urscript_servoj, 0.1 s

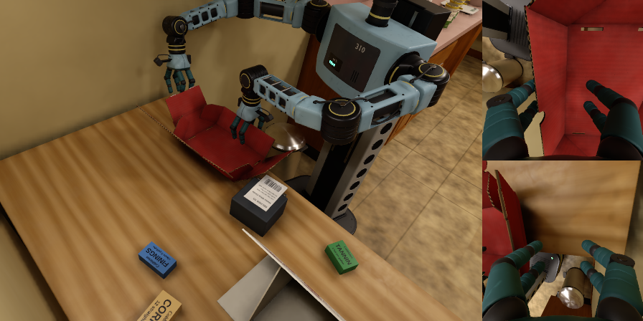R joints 85 59 -93 73 -73 75 -92, 550 -337 873, 6 31 -95, 25 -93 -29, 56, tips 18 -36 131, 19 36 131, -19 36 131, -19 -36 131. L joints 78 3 -93 84 -99 85 100, 405 -76 830, -4 -1 -100, 95 32 -4, 67, tips 19 42 131, 19 -42 131, -19 -42 131, -19 42 131. Torso joints 652. Base. Camera 912 633 1541, -41 -58 -70, -87 48 11
servoj([1.4832, 1.0217, -1.6196, 1.2824, -1.2813, 1.3057, -1.6076]) # right
rq_move(128) # right
set_thumb([0.018, -0.036, 0.131]) # right
set_index([0.019, 0.036, 0.131]) # right
set_middle([-0.019, 0.036, 0.131]) # right
set_ring([-0.019, -0.036, 0.131]) # right
servoj([1.3635, 0.0537, -1.6223, 1.4635, -1.7334, 1.4811, 1.7452]) # left
rq_move(102) # left
set_thumb([0.019, 0.042, 0.131]) # left
set_index([0.019, -0.042, 0.131]) # left
set_middle([-0.019, -0.042, 0.131]) # left
set_ring([-0.019, 0.042, 0.131]) # left
set_torso([0.652])
set_base([0.000, 0.000, 0.0000])

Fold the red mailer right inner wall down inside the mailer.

servoj([1.4826, 1.0228, -1.6197, 1.2836, -1.2813, 1.3046, -1.6076]) # right
rq_move(126) # right
set_middle([-0.019, 0.036, 0.132]) # right
servoj([1.3109, 0.0485, -1.6480, 1.3707, -1.7447, 1.4270, 1.6646]) # left
rq_move(101) # left
set_middle([-0.019, -0.043, 0.132]) # left
set_base([0.000, 0.000, -0.0001])
